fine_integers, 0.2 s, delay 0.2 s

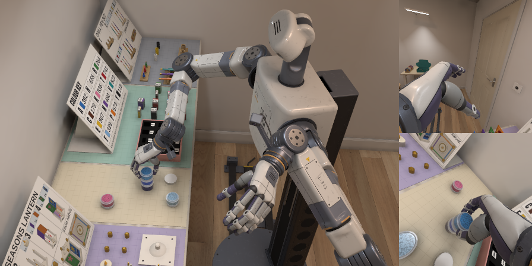R 496 -127 885, 0 1 -100, 100 -1 0, 42, tips 15 17 124, 24 74 125, 6 74 125, -10 43 55, -22 42 51. L 372 466 1403, 81 18 -56, -10 -90 -43, 96, tips 15 12 123, 21 -106 124, 4 -106 125, -13 -107 122, -28 -104 102. Base. Camera 574 1041 2192, -17 -71 -69, -98 20 3
49641,-12729,88484,-22311,-22044,-132,4188,1507,1698,12414,2414,7374,12515,580,7399,12507,-1017,4342,5548,-2207,4208,5075,37209,46584,140333,-24671,4055,-12429,9600,1501,1197,12309,2112,-10564,12424,396,-10617,12530,-1256,-10691,12154,-2815,-10437,10222,0,0,0

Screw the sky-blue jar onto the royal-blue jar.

49612,-12840,87984,-23379,-20981,-17,2704,1810,5271,11323,2196,5696,12139,559,5631,11935,-1029,4371,5526,-2169,4206,5076,37403,46558,140269,-24680,4063,-12412,9600,1500,1195,12310,2112,-10563,12425,395,-10616,12531,-1257,-10692,12153,-2816,-10436,10223,0,9,1
